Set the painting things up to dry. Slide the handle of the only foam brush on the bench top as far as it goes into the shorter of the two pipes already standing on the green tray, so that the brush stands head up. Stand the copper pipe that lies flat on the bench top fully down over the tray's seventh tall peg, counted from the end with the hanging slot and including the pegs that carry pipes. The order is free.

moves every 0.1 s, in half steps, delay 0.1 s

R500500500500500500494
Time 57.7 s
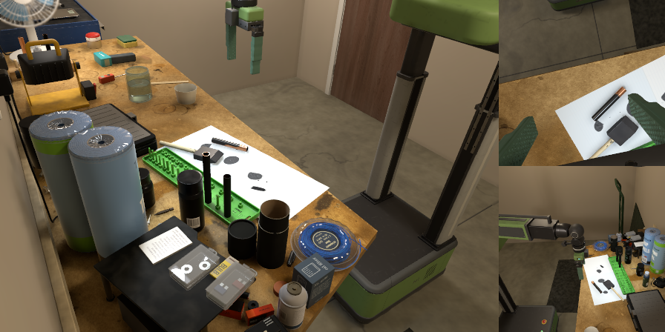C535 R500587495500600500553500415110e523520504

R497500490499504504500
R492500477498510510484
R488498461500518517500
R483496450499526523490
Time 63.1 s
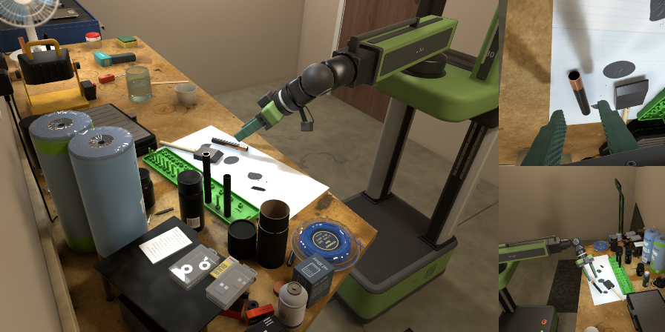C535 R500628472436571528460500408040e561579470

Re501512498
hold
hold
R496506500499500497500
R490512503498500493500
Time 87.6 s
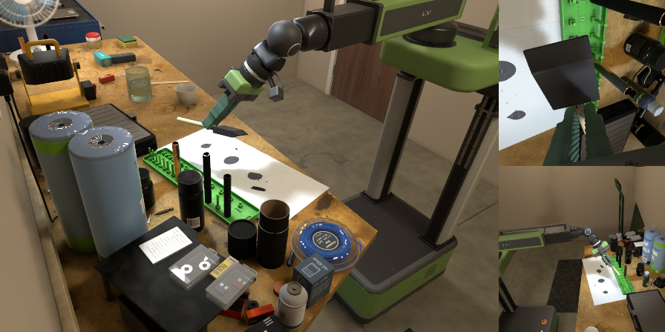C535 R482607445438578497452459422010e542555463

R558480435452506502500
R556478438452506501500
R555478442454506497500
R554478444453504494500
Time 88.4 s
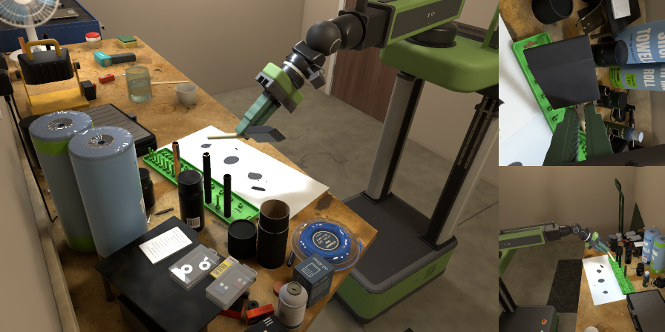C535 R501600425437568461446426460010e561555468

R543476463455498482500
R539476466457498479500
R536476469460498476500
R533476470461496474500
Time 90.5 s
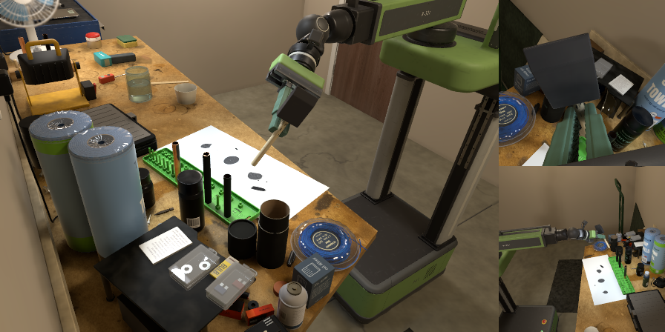C535 R518588408469550419413450502010e558555478

R450500480
R446500479
R452502481501500498500
R459504484
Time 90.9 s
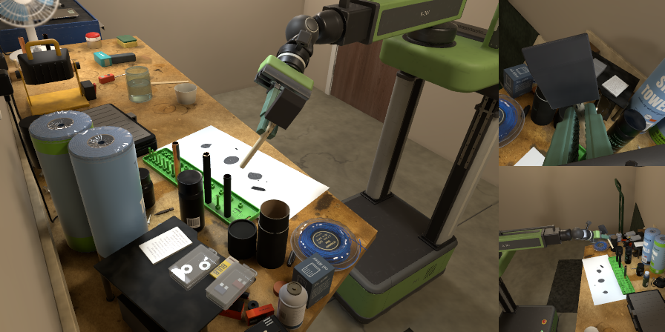C535 R511588406470550419413451502010e551555475

R470504488503500499500
R478504491503500499500
R485506494503500499500
R491508494503500497500
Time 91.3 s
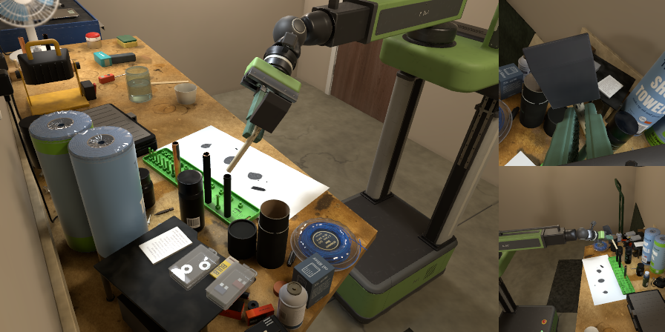C535 R505589403470552420413451501010e545555472

R495510496505500498500
R498512495505500498500
R501508496504502495500
R503504497499506491500
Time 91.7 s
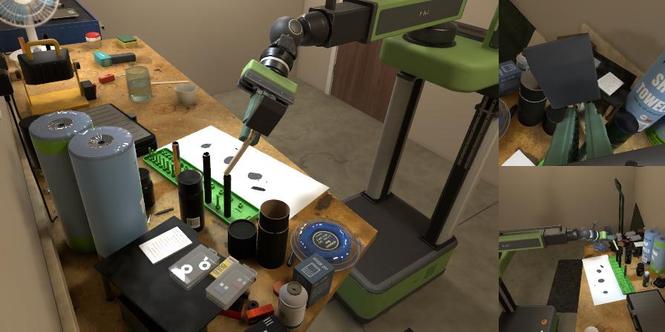C535 R503591403471554421412452500010e543555471

R496500499493516484500
R487498501490524477500
R480498501488530471500
R476498501488532471500
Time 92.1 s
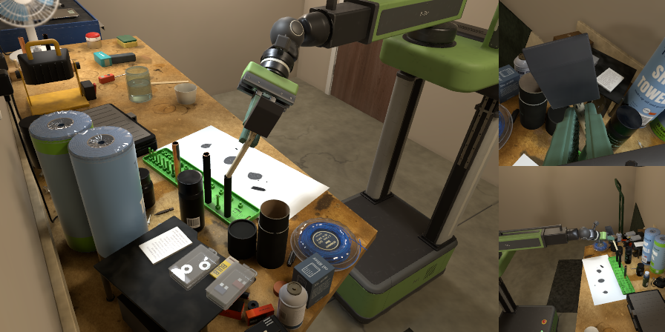C535 R503591402469555422409460508010e543555470

R474500501488532471500
R473504502488532470500
R473508502490532470500
R474510505490532470500
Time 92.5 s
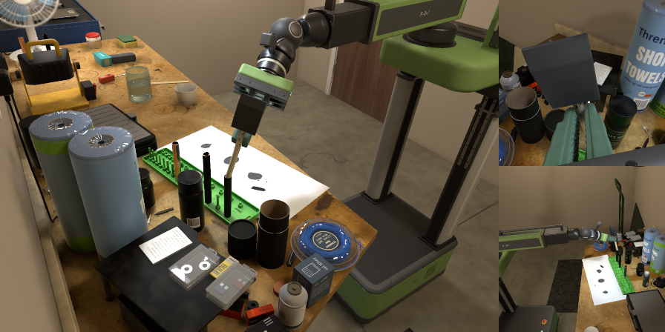C535 R499591402465555424406478528010e542555469

R477512504494532472500
R480514503495528474500
R487510501497520481500
hold
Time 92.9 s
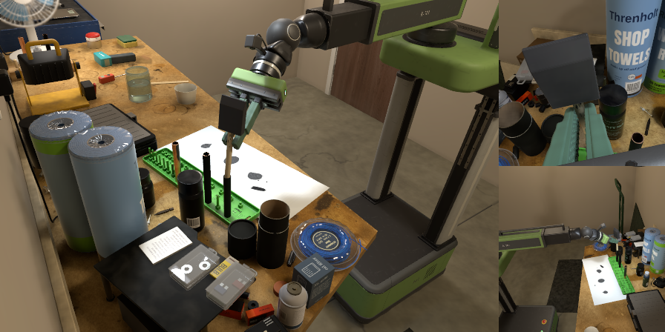C535 R495593403460558428411496546010e541555466

hold
hold
hold
R500504500
R500518500e500518500
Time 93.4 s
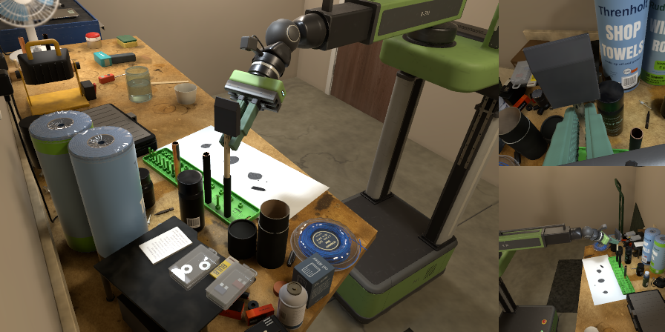C535 R494594403460559430413500550010e540555466

R500536500e500534500
R500552500e498548499
R500558500e498554499
R500552500e500554500
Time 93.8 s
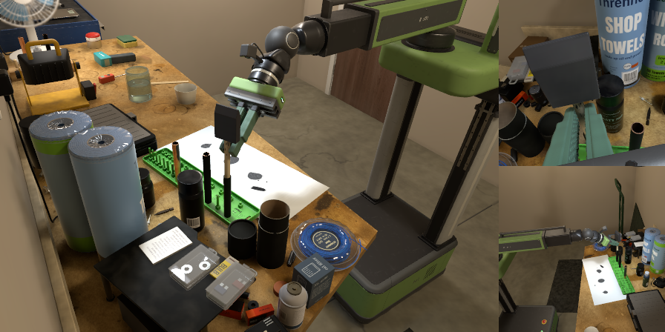C535 R494599403460559430413500550010e540559466

R500538500e500538500
hold
hold
hold
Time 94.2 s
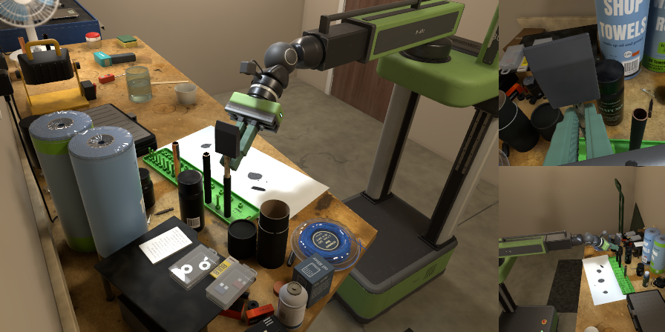C535 R494606403460559430413500550010e540567466

R500498500500500500516
hold
hold
hold
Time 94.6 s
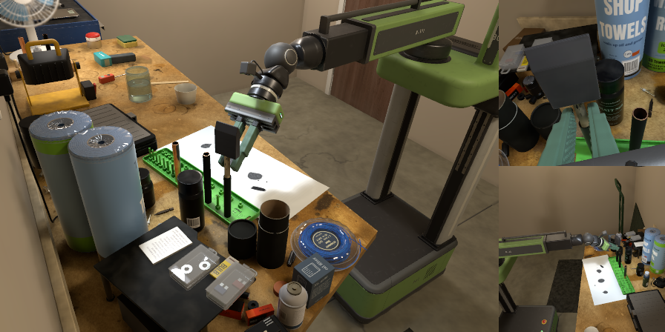C535 R494606403460559430413500550024e540567466

R502500501
R508500514
R518500531
R529500552
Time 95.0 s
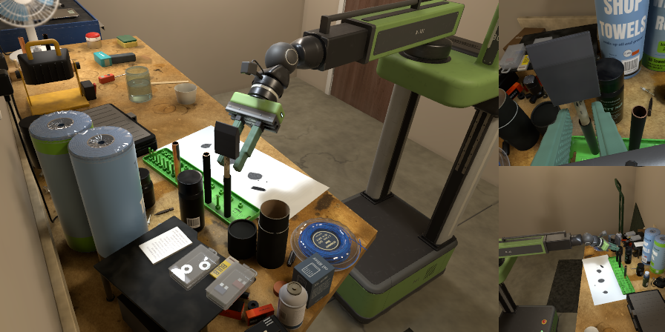C535 R495606404460559430413500550026e541567466

R539500569
R543500577
R544500580
R538500567
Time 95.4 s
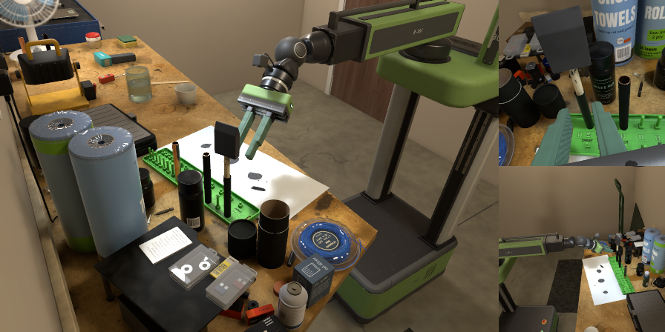C535 R501606416460559430413500550026e547567476

R531502553
R517502533
R509502514
hold
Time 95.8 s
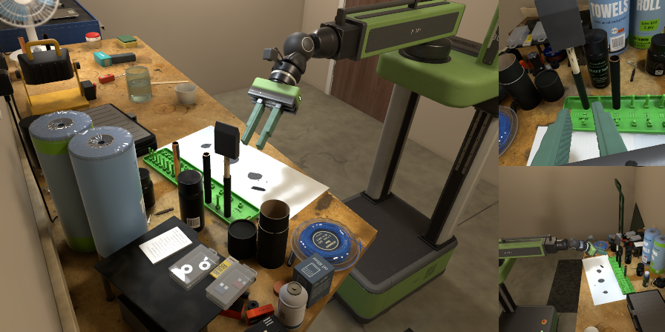C535 R506606425460559430413500550026e553567486

hold
hold
hold
hold
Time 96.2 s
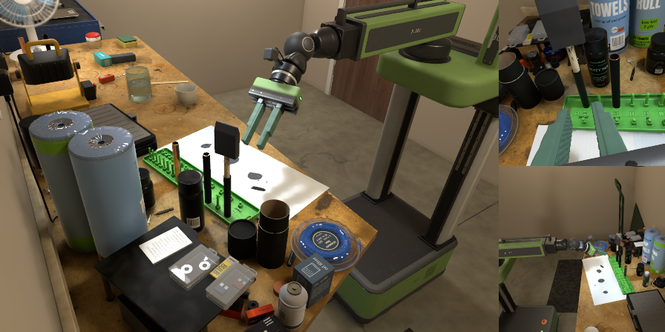C535 R506606425460559430413500550026e554567486

hold
hold
hold
hold
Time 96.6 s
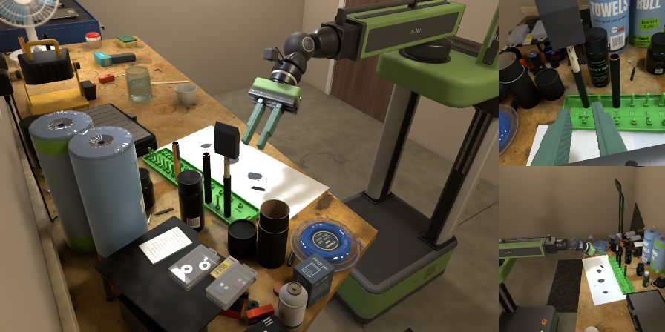C535 R506606425460559430413500550026e554567486

done
